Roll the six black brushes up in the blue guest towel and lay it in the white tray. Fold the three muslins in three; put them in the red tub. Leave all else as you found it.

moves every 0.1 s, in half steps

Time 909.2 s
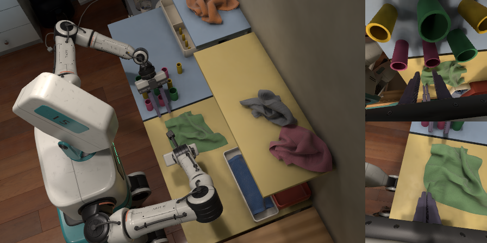C562 R458877412486591539594500535002e488770330 L444868456528574440591499542034e356789506

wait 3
R504506495
R504504493
R504500485
R507498480e506508471
R508496475e507516464
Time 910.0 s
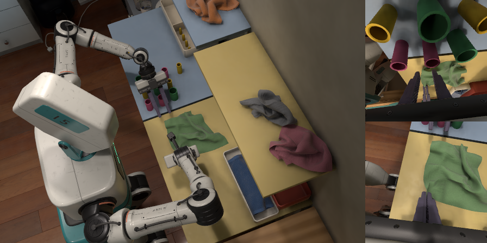C562 R459877410486591538594500535002e488771326 L444868456528574440591500542034e356789506

R508494472e507510458
R509494468e504500459
R510498464e502506457
R510500461e502518452
R510500461e500514450
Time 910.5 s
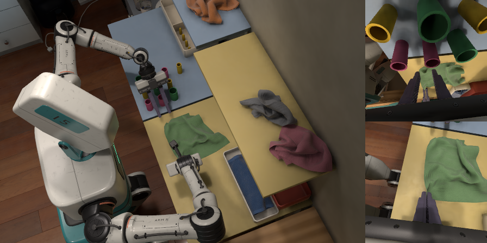C562 R462876401486591538594500535002e489773314 L444868456528574440591500542034e356789506

R511500462e498506456
R510502464e498512453
R509502465e496520452
R509502468e495514456
R508500475
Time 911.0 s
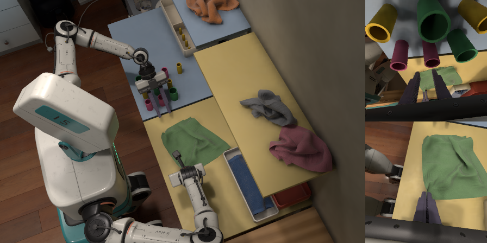C562 R465876391486591538594500535002e488777302 L444868456528574440591500542034e356789506

R507500480
R504500485
R502500491
R501500496
hold
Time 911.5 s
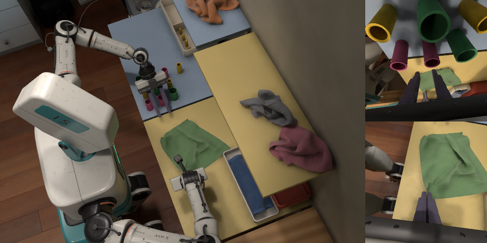C562 R466876388486591538594500535002e487777298 L444868456528574440591500542034e356789506

hold
L500500497
L499500492502498501500
L496498483503498503500
L494496479505498504500
L494498474506498505500
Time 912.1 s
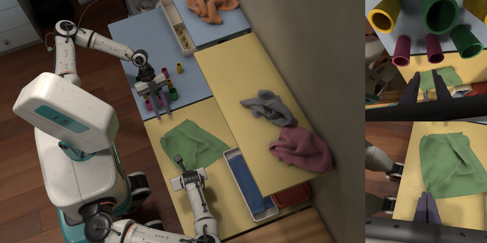C562 R466876388486591538594500535002e487777298 L443868453528576441590500543034e356789506

L492498469509498508497
L491498464511498509497
L492498459512498508500
L491500458512498508500e532490506
L492502457513500509500
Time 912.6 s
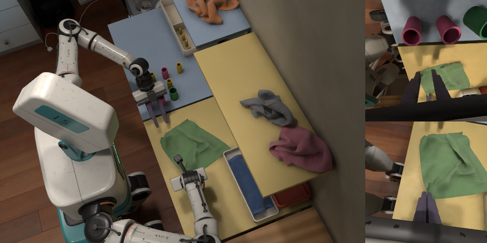C562 R466876388486591538594500535002e488777298 L441868443523584450589502545031e361788507

L492502457513500509500
L494504458513500509500
L495512459516500509500
L497522461516500509500e580490495
L498528472510500506497e563496493
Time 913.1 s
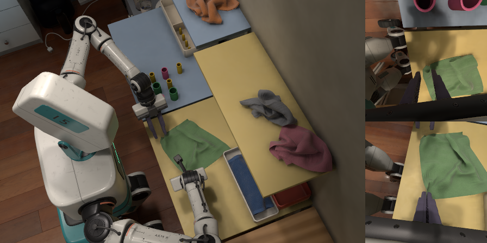C562 R466876388486591538594500535002e488777298 L440870431515592463589503545031e379785507

L501526483506500502500e542502494
L502524491
L501522496
L498516499
L500510500
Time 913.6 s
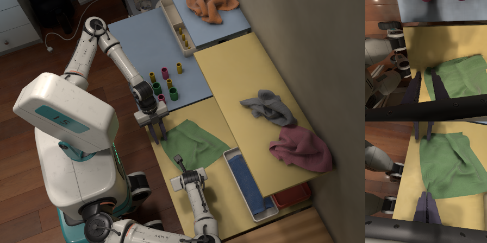C562 R466876388486591538594500535002e487777298 L440876429514593465589503545028e385787506

hold
hold
hold
L502504501499500502496
L503504503499500502492
hold
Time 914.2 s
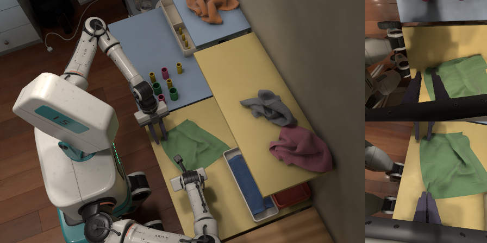C562 R466876388486591538594500535002e487777298 L441877429515592465589503545026e385787506

L505506504502500501488
hold
L503504503500500500497
L505504504
L505504504499500502496
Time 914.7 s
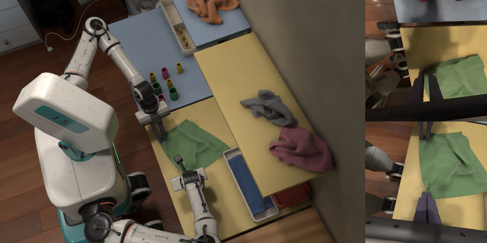C562 R466876388486591538594500535002e487777298 L442877430515593465589503545006e385787506

L505504504
L503504503502500501497
L503504503
L503504503
L505504504
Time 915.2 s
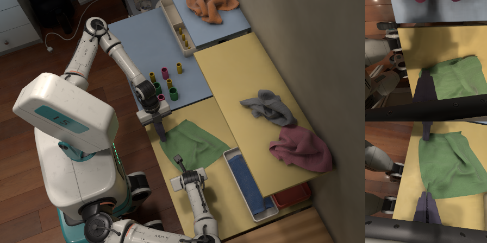C562 R466876388486591538594500535002e487777298 L443877430514593465589503545000e386787506

L505504504
hold
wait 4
L499502502
L499498502501500498507
L499492502503500497500
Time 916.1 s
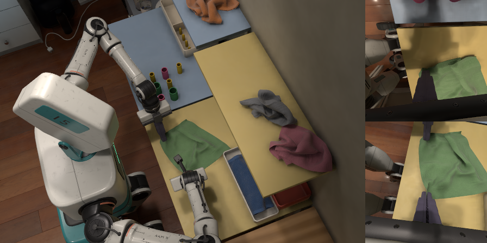C562 R466876388486591538594500535002e487777298 L443877430514593465589503545000e386787506

L496488502501500496513
L493486502501500496500
L492484504502500494527
L489486504
L490490505503500497507
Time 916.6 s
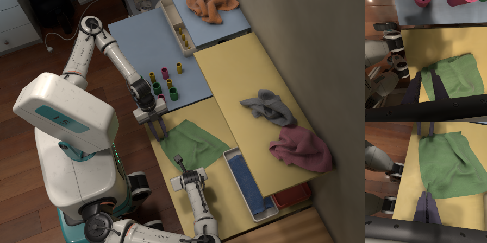C562 R466876388486591538594500535002e487777298 L441873431519593467589498545027e381786506

L492492504
L493496502501500498500
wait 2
L500500500
hold
L500500500500500500503
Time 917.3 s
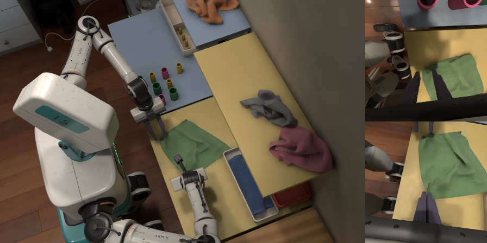C562 R466876388486591538594500535002e487777298 L440872432520593468589496545034e379786507

L503502497500500497500
L505504494501500496506
L505510491504500495500
L508514488504500495500
L506516490501500496500
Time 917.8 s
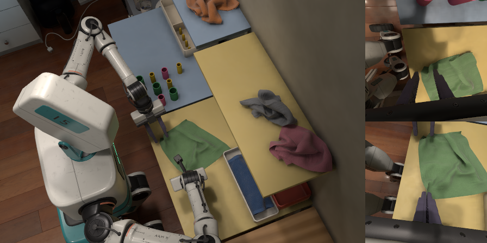C562 R466876388486591538594500535002e487777298 L441874430523593470589492545040e382787506

L504518493
L503514497
L501510498
hold
L500502500
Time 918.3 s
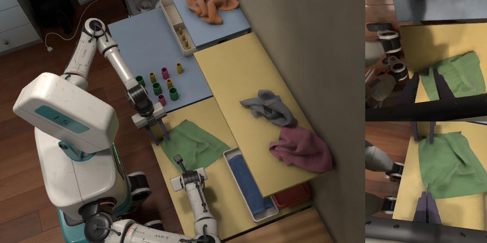C562 R466876388486591538594500535002e487777298 L441877429524592470589492545040e384789506

hold
hold
L500502500501500498496
Le507494498
hold
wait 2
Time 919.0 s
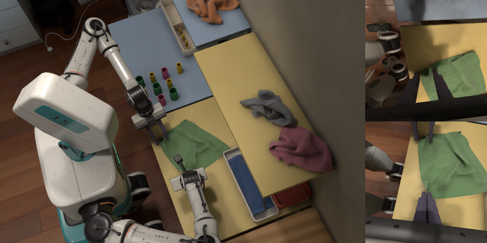C562 R466876388486591538594500535002e487777298 L441877429524592470589491545036e384788506

hold
L502502501500500500495
hold
hold
hold
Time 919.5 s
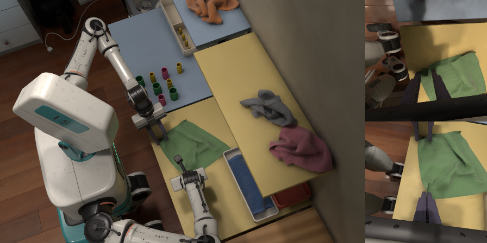C562 R466876388486591538594500535002e487777298 L441877429524592470589491545031e385788506

L500502500500498500494
hold
hold
hold
L500502500500500500497
hold
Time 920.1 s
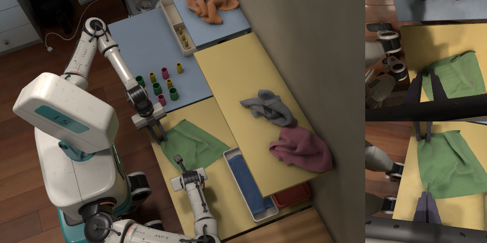C562 R466876388486591538594500535002e487777298 L441877429524592470589491545022e385788506

hold
hold
L500502500500500500495
hold
hold
hold
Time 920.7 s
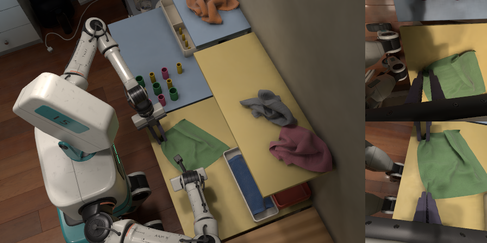C562 R466876388486591538594500535002e487777298 L441877429524592470589491545017e385788506

L500502500500500500495
hold
hold
hold
L500502500500500500497
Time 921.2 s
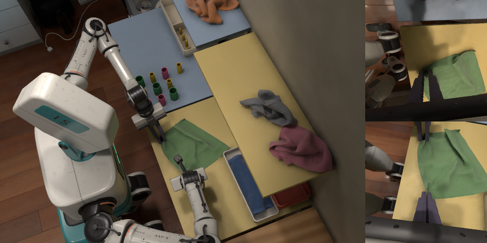C562 R466876388486591538594500535002e487777298 L441877429524592471589491545013e385788506

L500502500500500500497
hold
hold
L498502499500500500497
hold
L499504502500500500504
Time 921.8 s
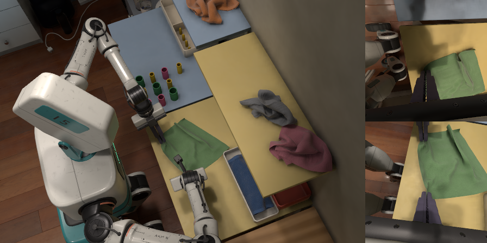C562 R466876388486591538594500535002e487777298 L441877428525592471589491545004e384788506

hold
L500504500499500502495
hold
hold
hold
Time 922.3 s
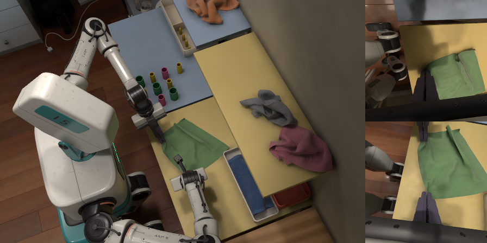C562 R466876388486591538594500535002e487777298 L441877429525592470589491545002e384788506

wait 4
R500498500 L499502502
R500494500 L500498503
R499488502500498500500 L502490504500500503500
R500484503 L503482505
R499478504500496500500 L505476507500502503500
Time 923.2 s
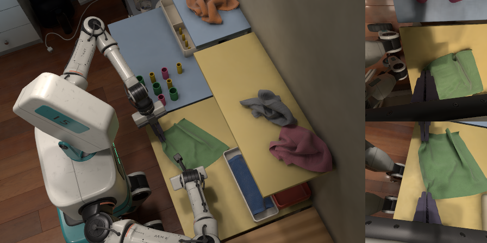C562 R466873388485591538593500536002e487776297 L442874430523593470589492545002e384787506

R498472506 L505470510499502504500
R498466506500496500500 L507464514500500506500
R498462506500496500500 L505458515500500506500
R496456507500496500500 L505454515500502506500
R498452509500496500500e494474500 L505450515499502504500
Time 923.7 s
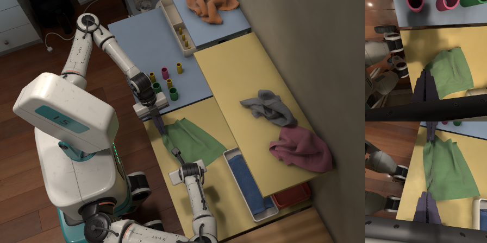C562 R465864389484591538592499539002e486771296 L443864433519594470590496544002e381782506

R497450510e493470502 L505446515499502504500
R495446512499498502500 L501442517499502504500
R494442510499496502500 L499440517499502504500
R495440512 L497438516500502503500
R494440513 L496438515502502501500
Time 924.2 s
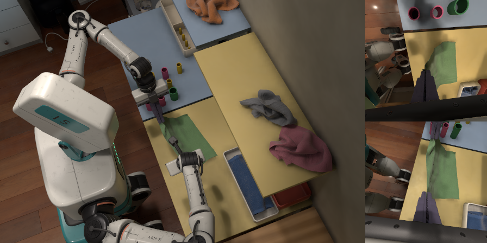C562 R464847393483591537591500542002e484764296 L443846438515594469591499542002e376778506

R491440513 L493438515502504501500e479478500
R490438512500502500500 L491438516
R488438511e487466502 L491438516499504502500
R487440512500502500500e487466502 L491440516
R487442512500502500500e489472507 L493442515500504500500
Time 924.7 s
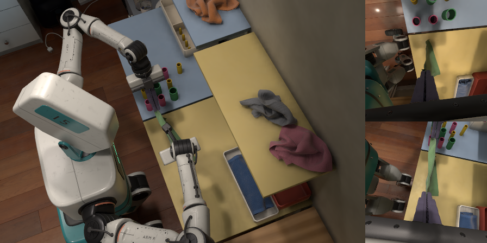C562 R461830396484591537592500540002e481756297 L441829442514594468592500539002e370774506

R484446510500502500500e489474504 L493444515
R484448510502504501500e487474502 L491448513502502501500
R485450511 L490454512502502501500
R487456510500504500500 L491458511500504500500
R488462508 L492462509
